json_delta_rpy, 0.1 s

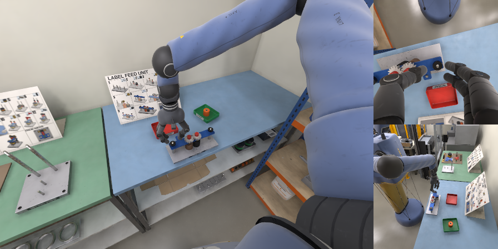R 598 -116 139, -1 0 -100, 17 98 0, 40, tips 0 -32 176, 15 30 178, -15 30 178. Base. Camera 135 -31 674, 68 -23 -70, -32 -95 0

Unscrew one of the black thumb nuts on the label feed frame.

{"arm": {"position": {"x": 0.5, "y": 1.1, "z": -8.1}}}
